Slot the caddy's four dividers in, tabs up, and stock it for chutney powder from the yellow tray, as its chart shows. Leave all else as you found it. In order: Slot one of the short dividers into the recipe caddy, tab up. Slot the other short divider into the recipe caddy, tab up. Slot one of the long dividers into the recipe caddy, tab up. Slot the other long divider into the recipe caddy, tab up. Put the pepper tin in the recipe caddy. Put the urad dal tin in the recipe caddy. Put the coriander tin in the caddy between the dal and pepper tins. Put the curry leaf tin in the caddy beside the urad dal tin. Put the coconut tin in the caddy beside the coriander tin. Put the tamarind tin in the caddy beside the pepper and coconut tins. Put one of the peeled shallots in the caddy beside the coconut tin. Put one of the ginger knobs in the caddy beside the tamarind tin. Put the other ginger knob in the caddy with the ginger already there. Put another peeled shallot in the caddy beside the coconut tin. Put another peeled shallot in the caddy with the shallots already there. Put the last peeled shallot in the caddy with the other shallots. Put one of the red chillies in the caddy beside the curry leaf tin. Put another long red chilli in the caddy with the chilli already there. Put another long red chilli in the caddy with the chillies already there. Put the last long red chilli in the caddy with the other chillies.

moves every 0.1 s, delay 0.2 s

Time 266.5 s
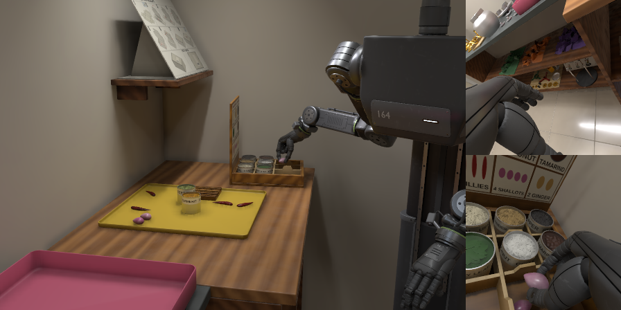C514 R552614686479597485440500580010t513523604i513554605m505538555r492535549l482535544e620571616 L600631472500600499587501550080t513510603i518411604m503410605r489410602l476412586e687572449

R500514500
R500510499
hold
hold
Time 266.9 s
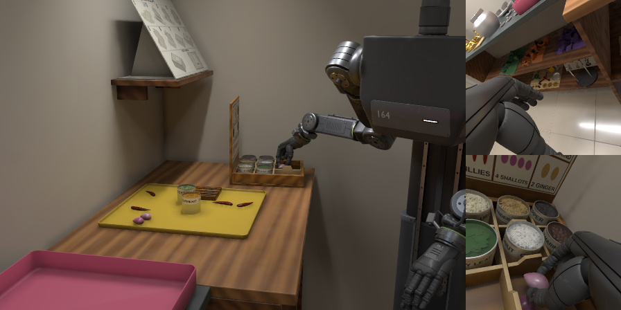C514 R552620686479597484439500580010t513523604i513554605m505538555r492535549l482535544e619573615 L600631472500600499587501550080t513510603i518411604m503410605r489410602l476412586e687572449

hold
hold
Rt501506499i500495499
R500499500t500502500i500498500
R500498500t500499500i500501500
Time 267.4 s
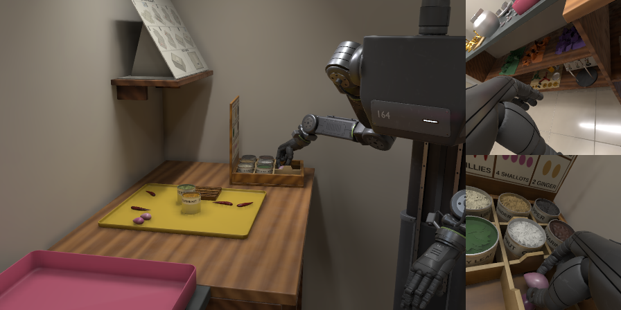C514 R552621686479597485440500580010t513523604i513554605m505538555r492535549l482535544e618573615 L600631472500600499587501550080t513510603i518411604m503410605r489410602l476412586e687572449

R500496500t500498500
R499489499t500498500i500502500
R499481499t500498500i500502500
R498474496501500501500t500497500i500504500
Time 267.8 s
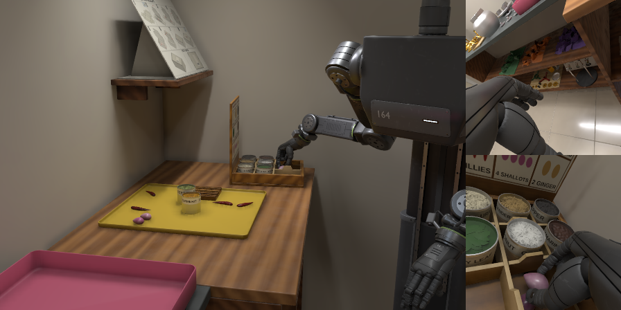C514 R552620686479597485440500580012t513521605i513555605m505538555r492535549l482535544e618573615 L600631472500600499587501550080t513510603i518411604m503410605r489410602l476412586e687572449

R495472490502500502500m500499503r500500502l500499502e507499495
R486477474505501505500i500503500m500499504e501518475
R476484458509502507500m500500505e495534456
R469491444511503508500m500500504r500500502l500500501e492540443
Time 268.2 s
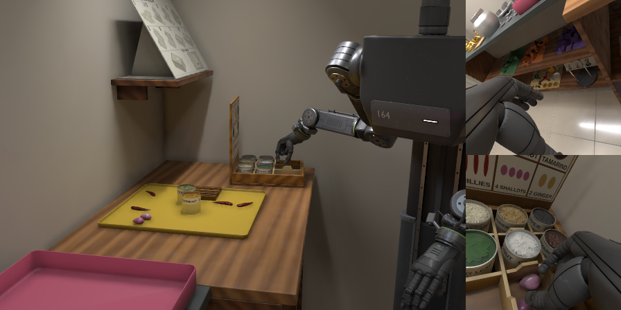C514 R551614685479597485440499580017t513519605i513559605m505537556r492535549l482534545e620572615 L600631472500600499587501550080t513510603i518411604m503410605r489410602l476412586e687572449

R463494437512504509500m500500503l500500501e489538438
R459495436510504508500l500500501e483534440
R455496437508504506500m500500501r499500502l500500501e476531445
R451497441505505504500l500500501
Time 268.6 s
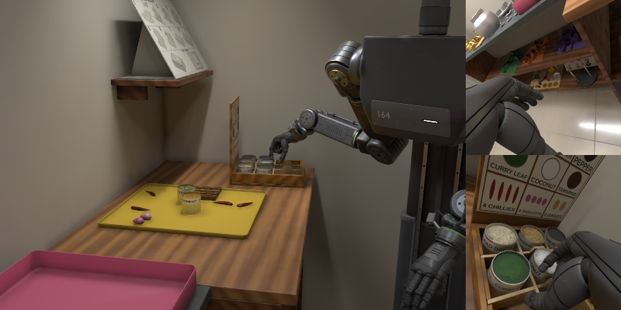C514 R543610671471596496442486581018t513518605i513560606m506537561r492535552l482534547e619582600 L600631472500600499587501550080t513510603i518411604m503410605r489410602l476412586e687572449

R448499443503505502500l500500501e465524461
R446500446500505501500r500500501l500500501e468517476
R444500447498505499500e472512491
R444500449497506499500r500499501l501500501e472509504
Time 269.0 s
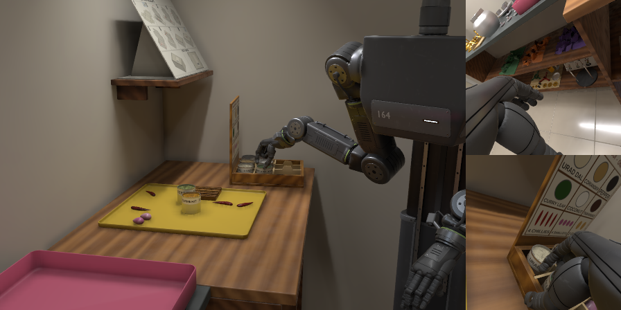C514 R528609653467594505447477582018t513518605i513560606m506537562r491535554l481534548e610591584 L600631472500600499587501550080t513510603i518411604m503410605r489410602l476412586e687572449

R443500450496506498500e469507513
R443501450496506498500r500499501e465506519
R443501450495506498500l500499501e458506514
R444502450495506498500e449508501
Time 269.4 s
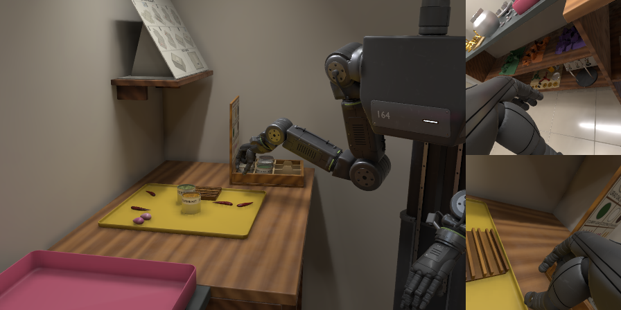C514 R511610637468595504452480586018t513518605i513560606m506537562r491534555l482534549e601595583 L600631472500600500587500550080t513510603i518411604m503410605r489410602l476412586e687572449

R444501450495505498500e443508487
R444501450495505498500e439506477
R443500450496505498500e438502468
R443500450495506498500e437497458
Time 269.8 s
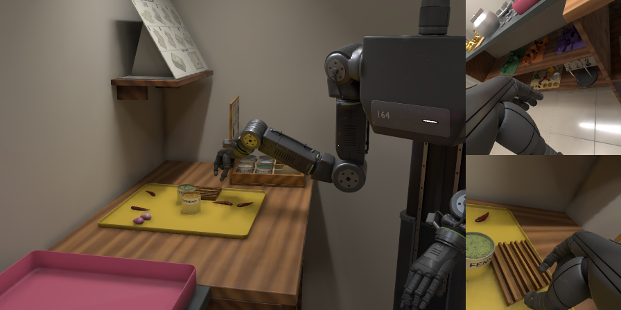C514 R493611621471596501458486589018t513518605i513560606m506537562r491534555l482533550e586597584 L600631472500600499587501550080t513510603i518411604m503410605r489410602l476412586e687572449

R443500450495506498500e438491452
R444500450495506498500e440485446
R444500450495505499500e442477440
R444500450495505499500e444469436
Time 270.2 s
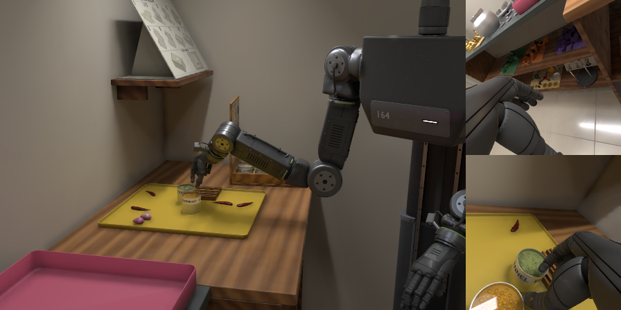C514 R475611606473596498463491593018t513518605i513560606m506537562r491534555l482533550e566597573 L600631472500600500587500550080t513510603i518411604m503410605r489410602l476412586e687572449

R446500451495505499500e447465443
R452501455496504499500e455467460
R461500463497503499500
R475500477498502500500
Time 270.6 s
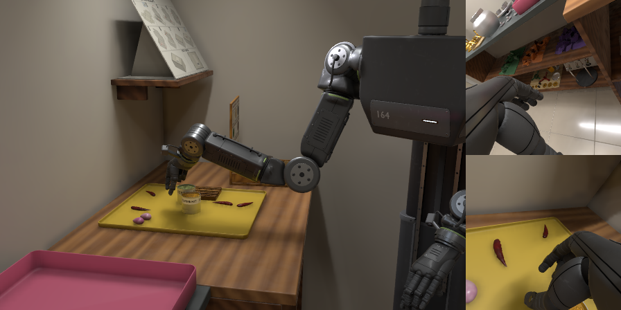C514 R457612590475597495469497595018t513518605i513560606m506537562r491534555l482533550e548589555 L600631472500600500587500550080t513510603i518411604m503410605r489410602l476412586e687572449

R487499488
hold
hold
hold
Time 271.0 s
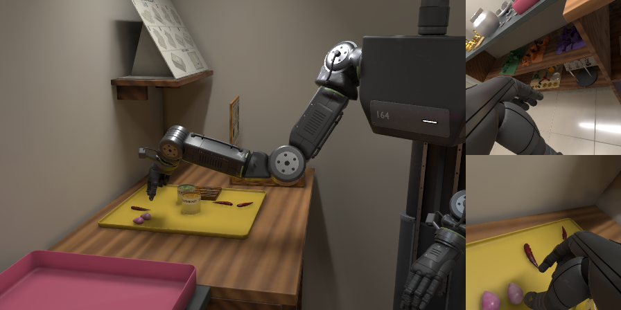C514 R447612581475597493472500596018t513518605i513560606m506537562r491534555l482533550e539582549 L600631472500600500587500550080t513510603i518411604m503410605r489410602l476412586e687572449

hold
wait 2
R502500502
hold
R502500502
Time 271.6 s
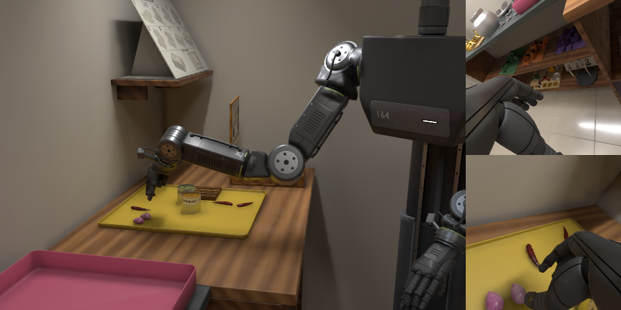C514 R447612580475597493472500596018t513518605i513560606m506537562r491534555l482533550e539582549 L600631472500600500587500550080t513510603i518411604m503410605r489410602l476412586e687572449

hold
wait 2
R497509499t500496500i500504500
R493519498
R492528498
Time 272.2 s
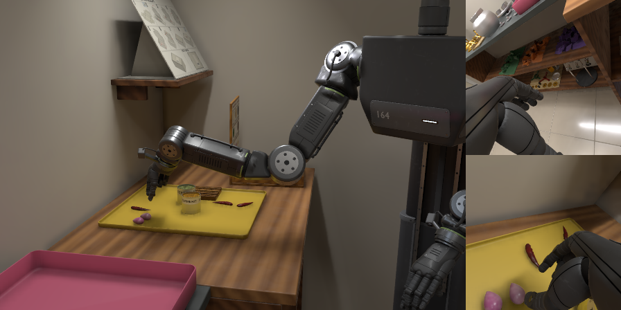C514 R447612581475597493472500596018t513518605i513560606m506537562r491534555l482533550e539582549 L600631472500600500587500550080t513510603i518411604m503410605r489410602l476412586e687572449

R495532499
R498528500
R500522500
R501516500
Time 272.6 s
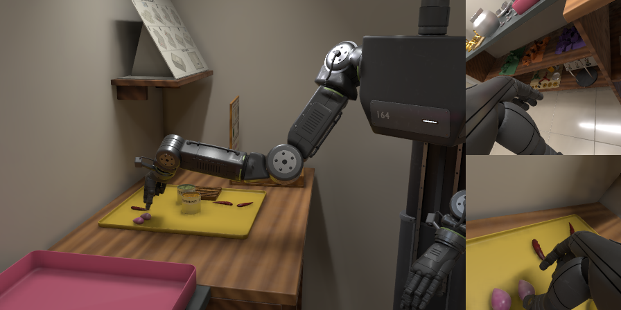C514 R445619580475597493472500596023t513514605i513564606m506537562r491534555l482533550e538582551 L600631472500600500587500550080t513510603i518411604m503410605r489410602l476412586e687572449

R501513500
R501509501
hold
hold
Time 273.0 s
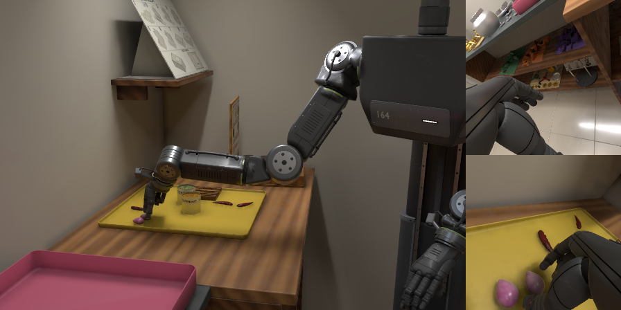C514 R444626580475597493472500596024t513514605i513564606m506537562r491534555l482533550e538583552 L600631472500600500587500550080t513510603i518411604m503410605r489410602l476412586e687572449

hold
hold
Rt500507500i500495500
hold
Ri500494500
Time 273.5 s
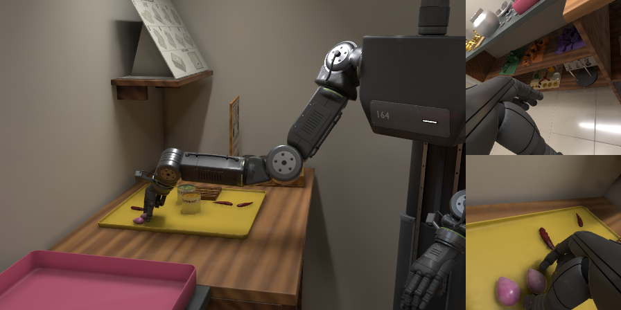C514 R444627580475597493472500596024t513514605i513564606m506537562r491534555l482533550e538583553 L600631472500600500587500550080t513510603i518411604m503410605r489410602l476412586e687572449

Rt500506500i500494500
Rt500505500i500494500
Rt500505500i500494500
Rt500503499i500496499
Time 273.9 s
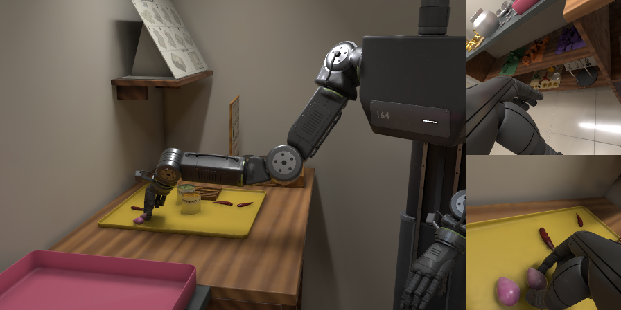C514 R444627580475597493472500596012t513522605i513557606m506537562r491534555l482533550e538583553 L600631472500600500587500550080t513510603i518411604m503410605r489410602l476412586e687572449

Rt501506498i501493498m500500498r500500498l501501498
R501499500m500500497
Rt501510498i501491498r500500497
R501492500t500509498m500500497l500500498
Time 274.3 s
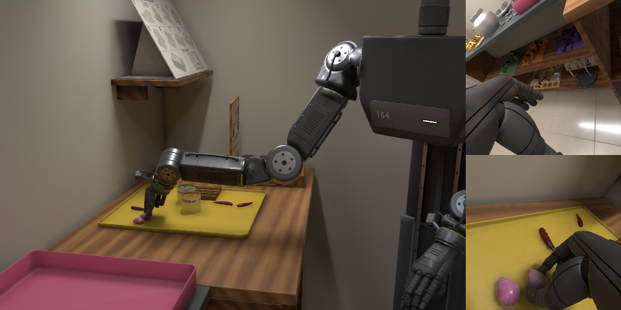C514 R444627580475597493472500596011t513523605i513555606m506537561r491534555l482533549e538583553 L600631472500600500587500550080t513510603i518411604m503410605r489410602l476412586e687572449

R501481500m500500497r500500498
R504468504r500500498l500500498
R511456511502499500500
R523456522504498501500m500500498r500501498l500501498
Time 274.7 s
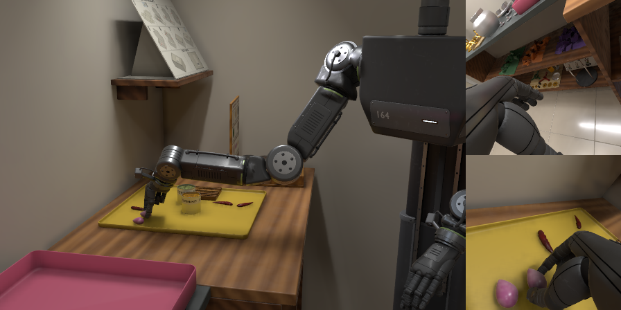C514 R444624580475597493472500596010t512523605i513555606m506537557r491534552l482533547e538583552 L600631472500600500587500550080t513510603i518411604m503410605r489410602l476412586e687572449

R536466535507497502500
R547478545509496503500
R553486551510495503500
R555489554511495504500e552529531
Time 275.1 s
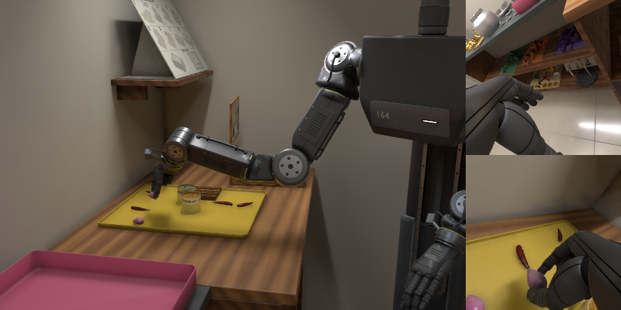C514 R451612587474596496470495595010t512523605i513555606m506537555r491535550l482534545e542585551 L600631472500600500587500550080t513510603i518411604m503410605r489410602l476412586e687572449

R556491555511495504500e556528543
R556492554511495504500e559524550
R556492554511494504500e561518553
R556492554510494504500e564510558
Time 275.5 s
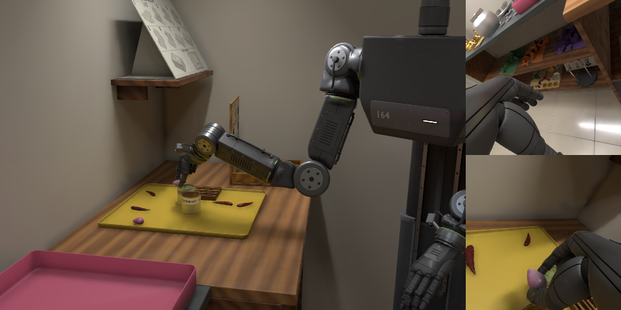C514 R468609604469595506465483592010t512523605i513555606m506537555r491535550l482534545e557594559 L600631472500600500587500550080t513510603i518411604m503410605r489410602l476412586e687572449

R555492554509494504500e566503560
R555493554508495503500e568494563
R555494555507495503500e569486560
R555495555505495502500e570477561
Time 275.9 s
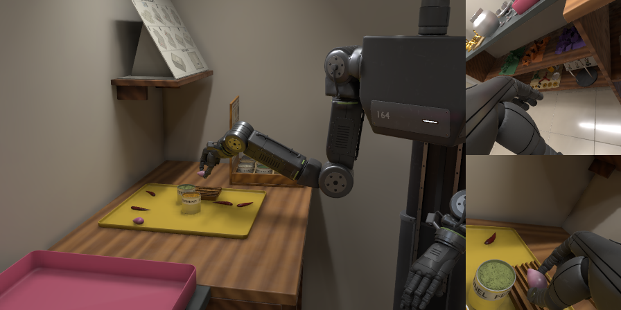C514 R485606620465593514461472588010t512523605i513555606m506537555r491535550l482534545e577598576 L600631472500600500587500550080t513510603i518411604m503410605r489410602l476412586e687572449

R555496555503495501500e570467559
R555497555501495500500e570456560
R555498555499495499500e568445559
R555499555498495499500e563437553
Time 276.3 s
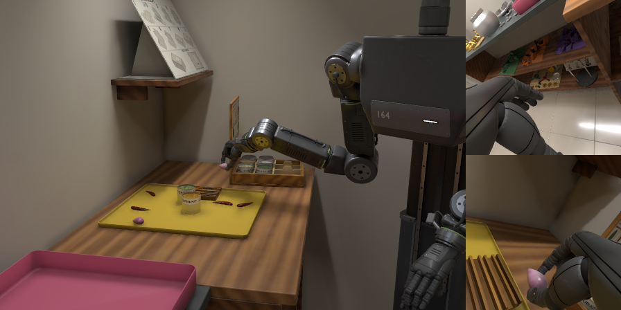C514 R502605637462591517456467584010t512523605i513555606m506537555r491535550l482534545e599593594 L600631472500600500587500550080t513510603i518411604m503410605r489410602l476412586e687572449

R555500556497495498500e556432547
R555500556496495497500e549427541
R555500556496495497500e540428534
R555500556496495497500e532442520
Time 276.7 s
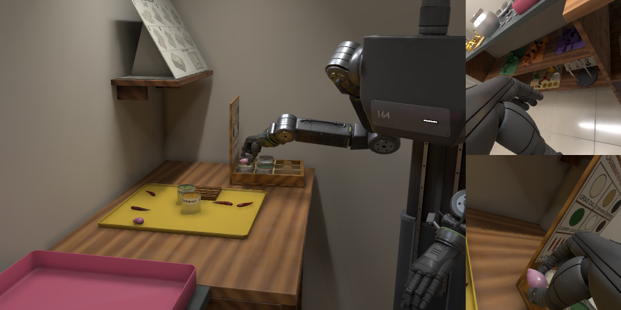C514 R519605654462592512451469582010t512523605i513555606m506537555r491535550l482534545e619575611 L600631472500600500587501550080t513510603i518411604m503410605r489410602l476412586e687572449

R555501556496495497500e524462506
R554500556496495497500e516480498
R554500556496495497500e510491496
R546504548497496498500e504497498
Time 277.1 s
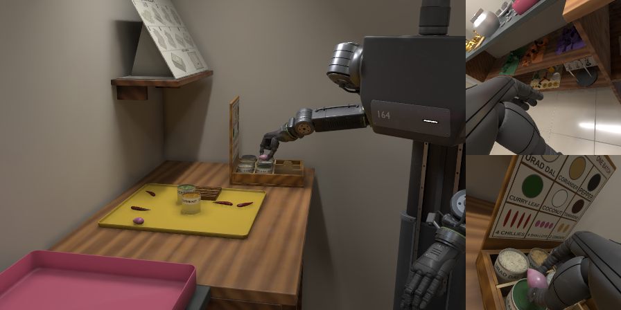C514 R537606671465594505445475580010t512523605i513555606m506537555r491535550l482534545e630556619 L600631472500600500587501550080t513510603i518411604m503410605r489410602l476412586e687572449

R535513536498497499500e499500501
R521517522
R510514511
R504508504
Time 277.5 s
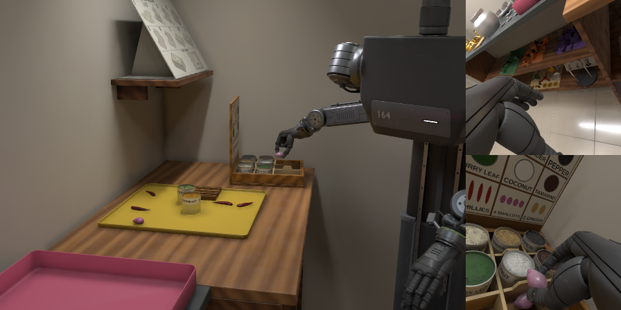C514 R551608685467594501441479578010t512523605i513555606m506537555r491535550l482534545e633554619 L600631472500600499587501550080t513510603i518411604m503410605r489410602l476412586e687572449

R501503501500500500500
hold
hold
hold
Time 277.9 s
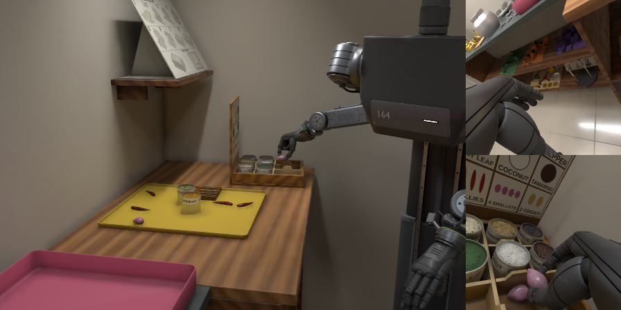C514 R552611687467594500441479578010t512523605i513555606m506537555r491535550l482534545e632554619 L600631472500600499587501550080t513510603i518411604m503410605r489410602l476412586e687572449

hold
R499510498e498501502
R498519498e495502504
R498523498e494503504
R498521499e494505503
R499517499e495508500
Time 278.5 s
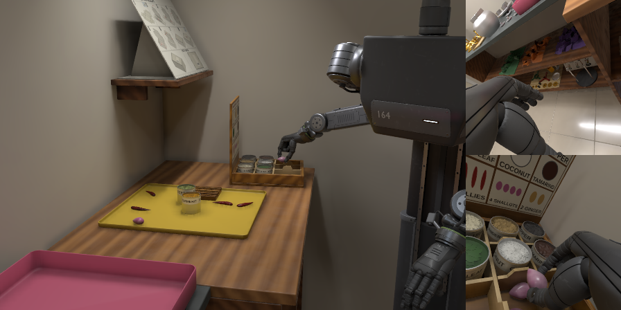C514 R552613687467594500441479578010t512523605i513555606m506537555r491535550l482534545e631554620 L600631472500600499587501550080t513510603i518411604m503410605r489410602l476412586e687572449

R500514499e495511497
R500509499
hold
hold
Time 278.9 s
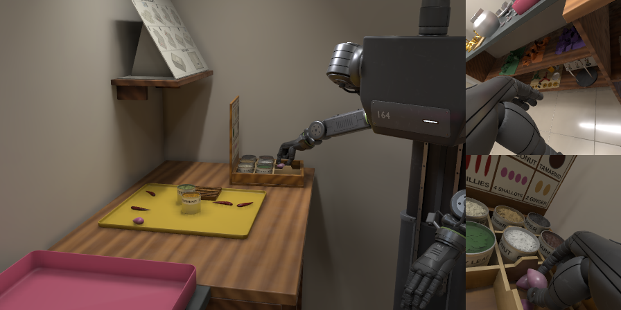C514 R552620687467594500441479578010t512523605i513555606m506537555r491535550l482534545e629556620 L600631472500600499587501550080t513510603i518411604m503410605r489410602l476412586e687572449

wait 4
R499500499
R498500498
hold
hold
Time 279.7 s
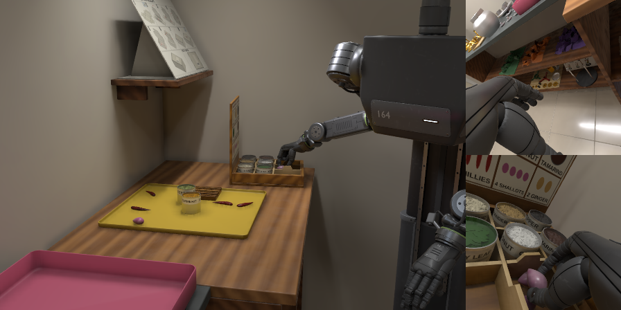C514 R552621687467594500441479578010t512523605i513555606m506537555r491535550l482534545e629558620 L600631472500600499587501550080t513510603i518411604m503410605r489410602l476412586e687572449

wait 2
Rt501504499i501496499
R499499500t500499500i500499500
R499498500i500501500
R499496500t500499500i500502500
R500489499t500498500i500503500e504492503
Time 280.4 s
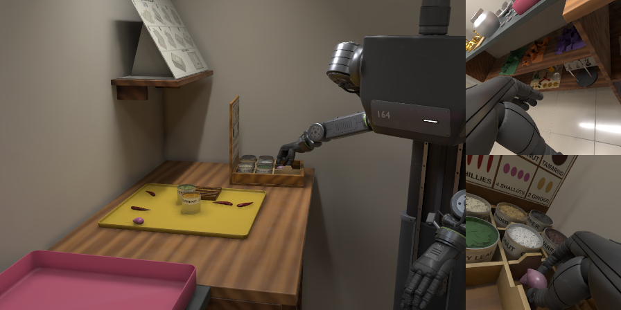C514 R552621686467594500441479578011t512522605i513555606m506537555r491535550l482534545e629558619 L600631472500600499587501550080t513510603i518411604m503410605r489410602l476412586e687572449

R500482499t500497500i500503500
R498475497500499499500t500496500i500504500m500500503r500500502l500500501
R495472493500497499500t500498500m500500505r500499503e507491498
R486477481501491498500i500501500m500500505r500498503l501498503e504496498
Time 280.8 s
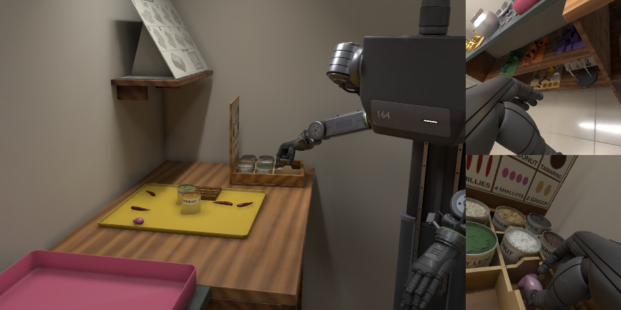C514 R552618687467594500441479578015t512520605i513558606m506537555r491535550l482534545e630556620 L600631472500600499587501550080t513510603i518411604m503410605r489410602l476412586e687572449

R476484469501485497500m500500504r500499503l501498503e501499499
R467491459502479495500l500499503e498500503
R463494453502476495500m500500502l500500502e494502505
R461495450503475495500r500501501e490512501
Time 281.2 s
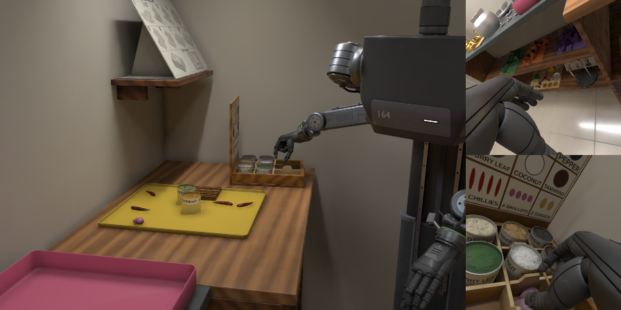C514 R548611682469595499435480573018t512518605i513561606m506537560r492533553l482533547e631554619 L600631472500600499587501550080t513510603i518411604m503410605r489410602l476412586e687572449

R461496449503475495500l500500501e486524496
R460496450504475495500e481534492
R460497451504475495500r500500501e475540490
R459497452504475496500e472535494
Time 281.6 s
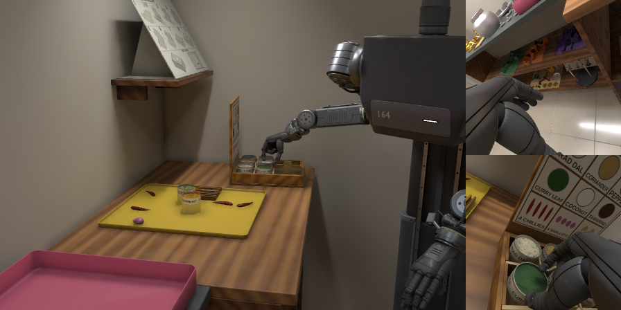C514 R537610667475597494418482554018t512518605i513561606m506536562r492534555l482533549e629557620 L600631472500600499587501550080t513510603i518411604m503410605r489410602l476412586e687572449

R458498452504475496500e471524503
R457499453505475496500e471513512
R456499454505475497500e469506518
R456500455505475497500e466504520
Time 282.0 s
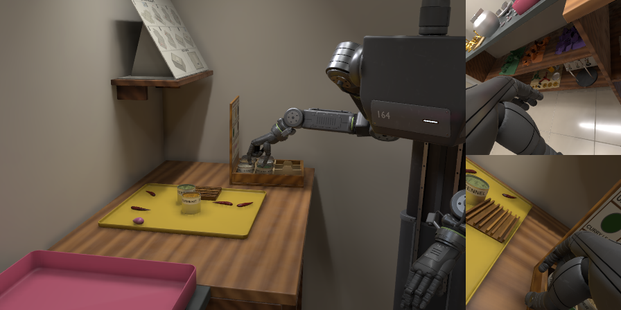C514 R525609652482598493406485529018t512518605i513560606m506536562r492534556l482533550e621568618 L600631472500600499587501550080t513510603i518411604m503410605r489410602l476412586e687572449

R455500455505475498500
R455501456506475498500
R455501456506475498500
R455501456506475499500
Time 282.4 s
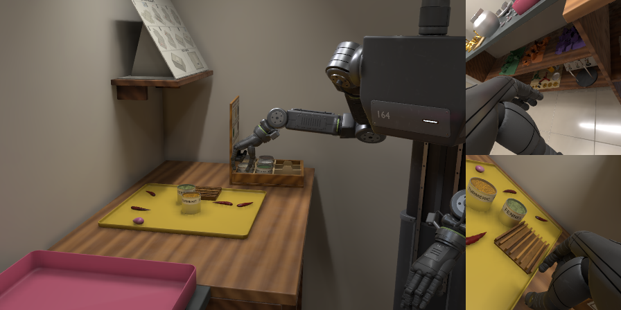C514 R511609638487599495401487502018t512518605i513560606m506536562r492534556l482533550e611570624 L600631472500600499587501550080t513510603i518411604m503410605r489410602l476412586e687572449

R456501456506475499500
R456501456506475500500
R456501456506475500500
R456501456506475501500
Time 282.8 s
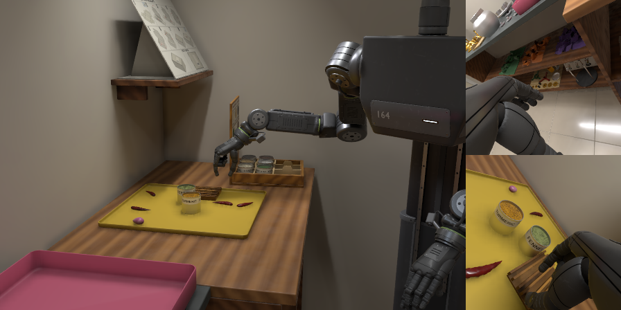C514 R497610625490600498404490475018t512518605i513560606m506536562r492534556l482533550e597570630 L600631472500600499587501550080t513510603i518411604m503410605r489410602l476412586e687572449

R456501457506475501500
R457501457506475502500
R457500457506475502500
R457500457506475503500
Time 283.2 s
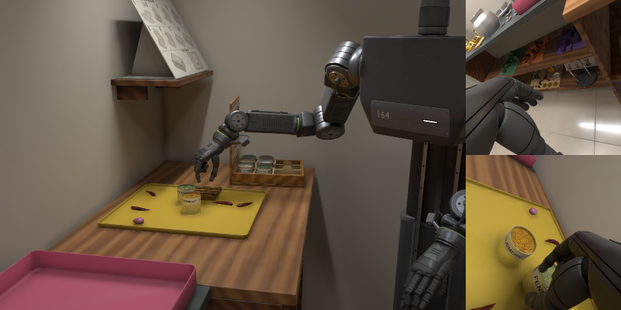C514 R483610612490600502414493449018t512518605i513560606m506536562r492534556l482533550e579569633 L600631472500600499587501550080t513510603i518411604m503410605r489410602l476412586e687572449

R457500457505475503500
R457501457505475503500
R458501458505476504500
R458500458505476504500
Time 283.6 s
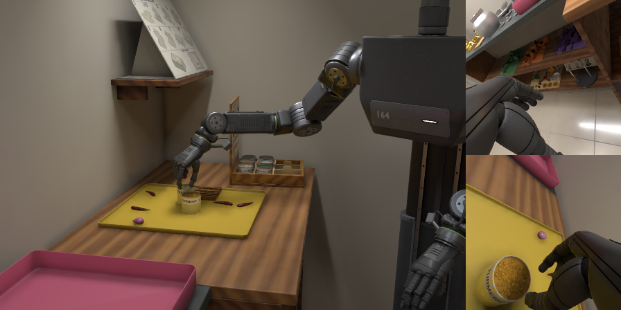C514 R469611598487599506431495428018t512518605i513560606m506536562r492534556l482533550e560566632 L600631472500600499587500550080t513510603i518411604m503410605r489410602l476412586e687572449

R458500458505476505500
R458500459504475505500
R459500460504476505500
R464499464503479505500
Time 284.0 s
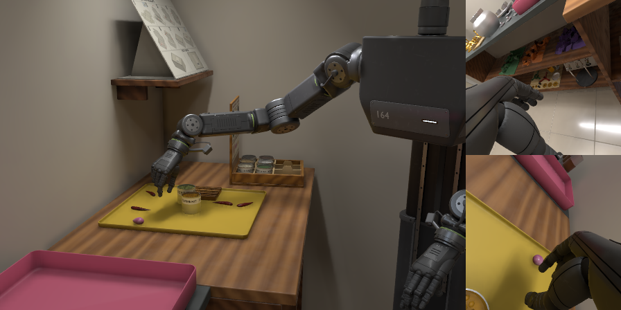C514 R455612585482598507453498412018t512518605i513560606m506536562r492534556l482533550e542563625 L600631472500600499587500550080t513510603i518411604m503410605r489410602l476412586e687572449

R471498470502482504500
R482498480501488503500
R491498488
hold
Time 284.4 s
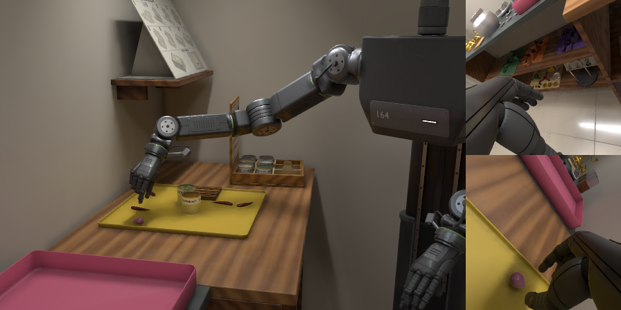C514 R443612574477597506475500403018t512518605i513560606m506536562r492534556l482533550e528562612 L599631472500600499587500550080t513510603i518411604m503410605r489410602l476412586e687572449

hold
hold
hold
hold
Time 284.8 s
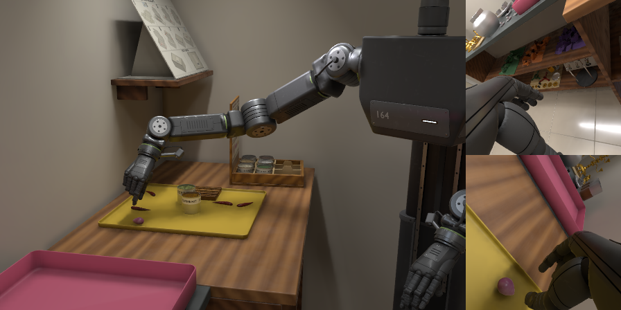C514 R440612571475597505480500402018t512518605i513560606m506536562r492534556l482533550e525562608 L600631472500600499587500550080t513510603i518411604m503410605r489410602l476412586e687572449

hold
R503498501
hold
R503498501
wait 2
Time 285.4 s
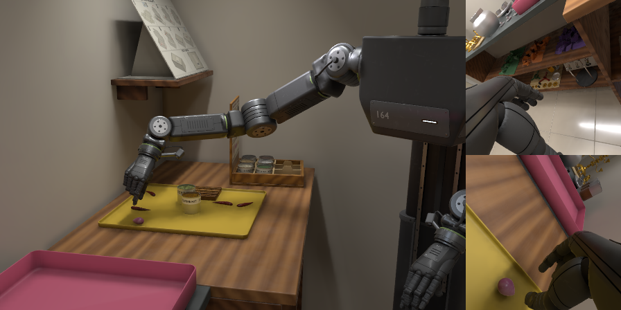C514 R440612571475597505480500402018t512518605i513560606m506536562r492534556l482533550e525562608 L600631472500600500587500550080t513510603i518411604m503410605r489410602l476412586e687572449

hold
R502514500t501496500i500504500
R503528501
R503536501
R502535501t500498500
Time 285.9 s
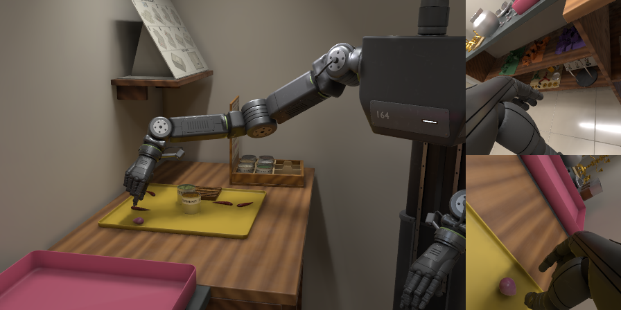C514 R441614572475597505480500402020t513517605i513562606m506537562r492534556l482533550e525562608 L600631472500600500587500550080t513510603i518411604m503410605r489410602l476412586e687572449

R502528500
R502521500
R502513499
hold
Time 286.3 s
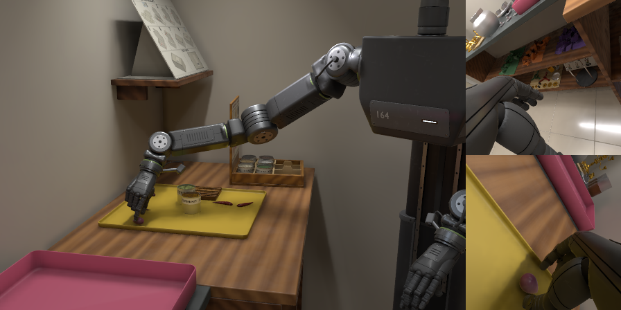C514 R441624572475597505480500402024t513514605i513564606m506537562r492534556l482533550e525566604 L600631472500600500587500550080t513510603i518411604m503410605r489410602l476412586e687572449

hold
hold
hold
Rt500504500i500495500
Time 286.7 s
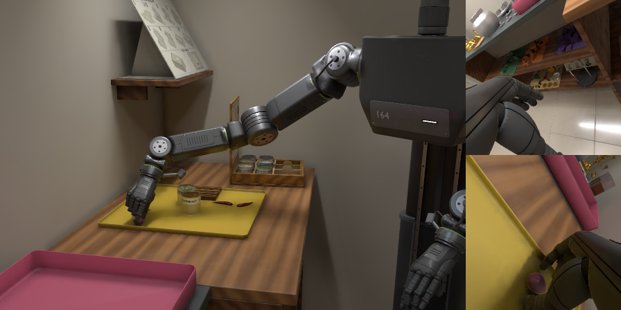C514 R441627572475597505480500402024t513514605i513564606m506537562r492534556l482533550e525567602 L600631472500600500587500550080t513510603i518411604m503410605r489410602l476412586e687572449

Rt500506500i500493500
Rt500506500i500493500
Rt500505500i500493500
Rt500505500i500493500
Rt499505500i500493500
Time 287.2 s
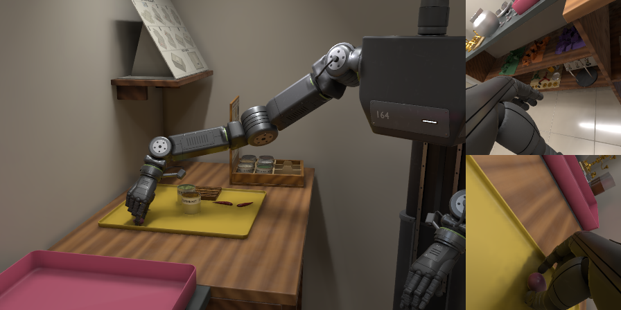C514 R441627572475597505480500402015t513519605i513558606m506537562r492534556l482533550e525567602 L600631472500600500587500550080t513510603i518411604m503410605r489410602l476412586e687572449

Rt500503500
Rt500505499i501493498r500500499
Rt501508498i501491497m500500497r500500497l501500498
R501498501
